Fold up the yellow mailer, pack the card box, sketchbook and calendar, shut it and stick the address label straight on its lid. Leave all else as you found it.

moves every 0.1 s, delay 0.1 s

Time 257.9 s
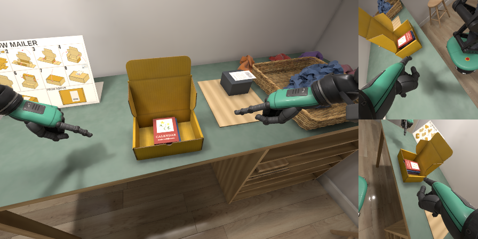C546 R564587325500600500415500552000t530583585i526640601m505540564r490538559l485530575e628539243 L407597321480598493408479468000t530417586i526357597m505460564r490462558l487470580e373538239 E500541

Ri500502497
hold
R499499500 L500500500
R489491504501501501500i500502497 L502503513500501501500
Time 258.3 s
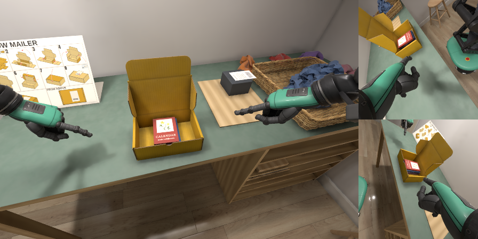C547 R564587325500600500415500552000t530583585i526639602m505540564r490538559l485530575e627539242 L406597321480598493408479468000t530417586i526357597m505460564r490462558l487470580e372538239 E500541

R475481509502501504500 L505507532500502502500
R465476513503501505500 L507510543499503502500
R463475515504502505500i500502497 L508511546499503502500
R463473514504502506500 L509511545500503502500
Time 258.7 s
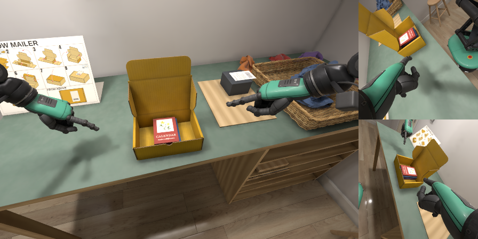C546 R554580329496600503415495553000t530583585i526639603m505540564r490538559l485530575e625543249 L408599332478597493407477471000t530417586i526357597m505460564r490462558l487470580e377547251 E500541

R464473512503502506500 L511512543500504502500
R465474512503502505500i500502497 L514515541501505502500
R464474513504502505500 L518518538501507502500
R462478516504502505500 L522519535501507501500
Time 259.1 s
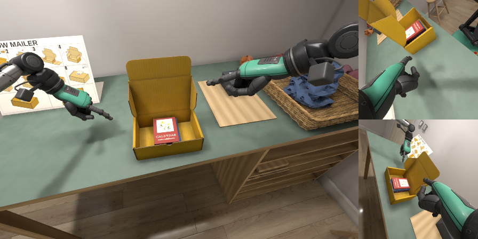C547 R538569335488599508418486555000t530583585i526638603m505540564r490538559l485530575e620547261 L413605351476597493406475477000t530417586i526357597m505460564r490462558l487470580e389555270 E500541

R461483519503503504500i501503497e478503533 L527519532501507501500
R460489521501505502500 L533514525501505501500e532500527
R460494523501505501500 L540509517501503500500e526499519
R459496523501505501500i500502497 L544504511501502500500
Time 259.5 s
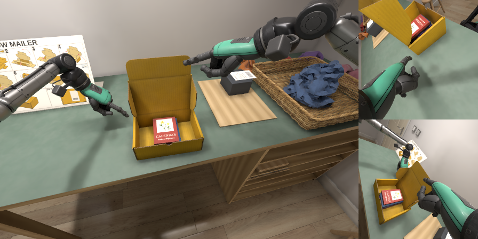C547 R521561343484598512421480559000t530583585i526640602m505540564r490538559l485530575e610549275 L425613364475597495404474486000t530417586i526357597m505460564r490462558l487470580e404556284 E500541

R459497523501506501500i500502497 L545503507501502500500
R460498523501506500500 L538501503501501499500
R462499523501506500500i500502497 L529500498501500498500
R470504517500505500500 L521499494501500497500
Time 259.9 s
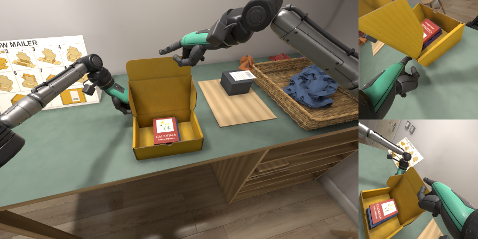C547 R505560352484598513426479564000t530583585i526640602m505540564r490538559l485530575e594549288 L441614368475597496404474488000t530417586i526357597m505460564r490462558l487470580e413558289 E500541

R481511510500504500500 L515498492501500496500
R492510504501503501500i500502497 L510498494
R498505501 Lt500500499
Lt500501499i501500501
